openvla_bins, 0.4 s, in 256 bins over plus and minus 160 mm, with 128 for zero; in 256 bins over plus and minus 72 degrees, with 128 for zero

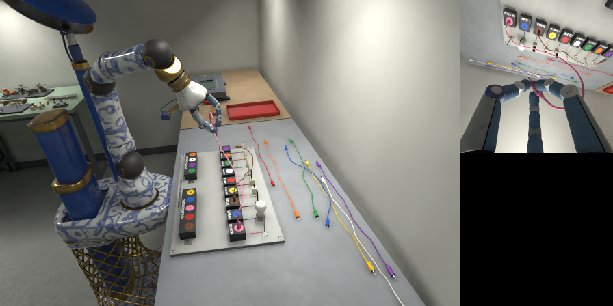R -49 -84 819, 54 66 52, 9 -66 75, 12, tips 0 -19 147, 11 0 144, -11 2 145. Base. Camera 702, -7 -85 -52

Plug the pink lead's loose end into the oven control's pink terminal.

63 144 123 157 143 139 0 128 128 128 128 128 128 128 128 128 128 128 128
